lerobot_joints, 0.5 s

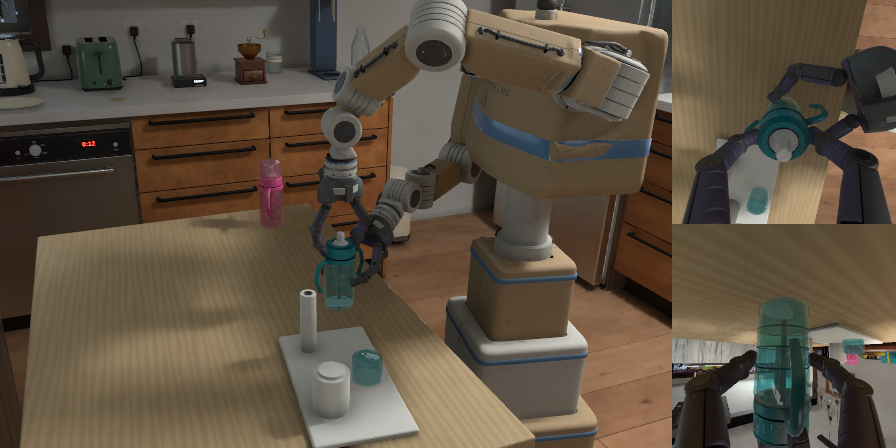R joints 9 -7 -45 84 2 -32 -90, 428 110 66, 64 61 -47, -69 73 0, 55, tips 0 -38 146, 0 34 147. L joints 111 -3 -137 81 -44 27 -164, 433 113 130, 0 0 -100, -94 -33 1, 50, tips 0 33 146, 0 -34 147. Torso joints 550. Base. Camera 611 1265 659, -13 -91 -38, -99 14 1
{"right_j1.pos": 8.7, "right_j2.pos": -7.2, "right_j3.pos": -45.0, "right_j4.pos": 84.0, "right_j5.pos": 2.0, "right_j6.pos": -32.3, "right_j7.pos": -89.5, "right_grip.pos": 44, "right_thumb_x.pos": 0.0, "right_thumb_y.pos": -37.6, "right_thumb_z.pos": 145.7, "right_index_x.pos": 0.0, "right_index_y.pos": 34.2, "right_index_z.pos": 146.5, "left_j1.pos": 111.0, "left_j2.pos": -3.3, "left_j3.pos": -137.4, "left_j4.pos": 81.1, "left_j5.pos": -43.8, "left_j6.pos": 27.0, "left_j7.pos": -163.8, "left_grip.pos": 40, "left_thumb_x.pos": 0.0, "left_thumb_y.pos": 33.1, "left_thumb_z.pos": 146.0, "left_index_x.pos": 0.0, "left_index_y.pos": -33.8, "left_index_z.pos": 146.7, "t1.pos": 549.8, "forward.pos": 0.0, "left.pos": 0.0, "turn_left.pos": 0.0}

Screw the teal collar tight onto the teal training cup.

{"right_j1.pos": 8.9, "right_j2.pos": -7.0, "right_j3.pos": -44.8, "right_j4.pos": 83.8, "right_j5.pos": 1.0, "right_j6.pos": -32.3, "right_j7.pos": -89.2, "right_grip.pos": 32, "right_thumb_x.pos": 0.0, "right_thumb_y.pos": -16.2, "right_thumb_z.pos": 141.1, "right_index_x.pos": 0.0, "right_index_y.pos": 3.5, "right_index_z.pos": 137.3, "left_j1.pos": 111.3, "left_j2.pos": -3.3, "left_j3.pos": -137.4, "left_j4.pos": 81.2, "left_j5.pos": -43.8, "left_j6.pos": 27.1, "left_j7.pos": -164.2, "left_grip.pos": 53, "left_thumb_x.pos": 0.0, "left_thumb_y.pos": 43.1, "left_thumb_z.pos": 146.2, "left_index_x.pos": 0.0, "left_index_y.pos": -43.9, "left_index_z.pos": 147.0, "t1.pos": 549.8, "forward.pos": 0.0, "left.pos": -0.2, "turn_left.pos": 0.0}
